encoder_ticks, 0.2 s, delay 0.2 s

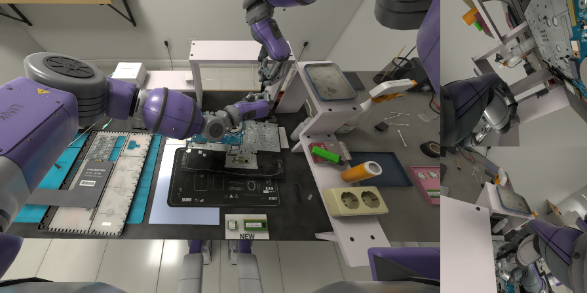R joints 135 7 -128 53 123 -110 162, 544 -134 203, -11 10 -99, -64 -77 -1, 4, tips 15 39 124, 24 59 125, 6 58 125, -10 40 62. L joints 106 17 -121 95 -64 -45 60, 550 -142 140, 94 -35 -5, 34 93 -13, 0, tips 17 -36 106, 20 -55 109, 7 -44 63, -10 -42 56. Torso joints 383. Base. Head 0 63. Camera 164 0 502, 46 0 -89, 0 -100 0
3586,2127,589,2656,3451,799,3897,4,15,39,124,24,59,125,6,58,125,-10,40,62,3252,2241,667,3129,1325,1532,2735,0,17,-36,106,20,-55,109,7,-44,63,-10,-42,56,383,0,0,2048,2047,2764

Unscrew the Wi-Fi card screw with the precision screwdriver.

3606,2134,593,2740,3372,835,3790,0,17,61,114,22,48,121,6,48,120,-10,41,57,3268,2240,663,3139,1361,1549,2705,9,17,-29,106,18,-63,108,7,-44,67,-10,-42,59,383,0,0,2048,2047,2763
